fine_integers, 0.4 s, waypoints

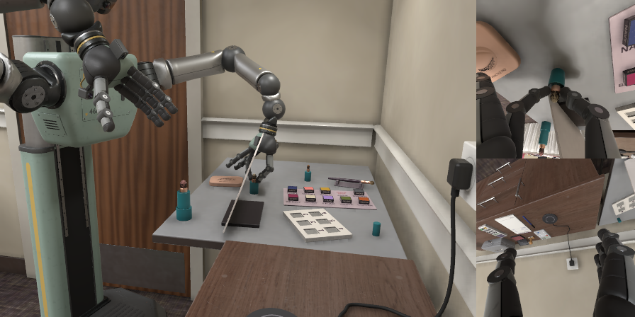R 560 -341 333, 64 -1 -77, 0 100 -1, 126, tips 0 -75 145, 23 74 147, 0 74 147, -23 74 147. L 520 255 57, -13 -30 -95, 98 -18 -8, 14, tips 0 16 145, 23 -100 131, 0 -15 147, -23 -102 129. Base. Camera 1049 -885 440, -45 86 -25, 89 46 1
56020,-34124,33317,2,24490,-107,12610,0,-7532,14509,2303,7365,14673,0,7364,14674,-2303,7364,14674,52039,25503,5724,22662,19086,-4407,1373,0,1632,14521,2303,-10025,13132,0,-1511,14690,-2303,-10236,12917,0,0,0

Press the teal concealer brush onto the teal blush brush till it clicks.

56015,-34129,33310,9,24489,-87,12610,0,-7528,14510,2303,7360,14675,0,7360,14675,-2303,7360,14675,51991,25544,6310,22658,19084,-4406,0,0,552,14058,2303,-9611,13444,0,196,13943,-2303,-9636,13417,5,1,-1
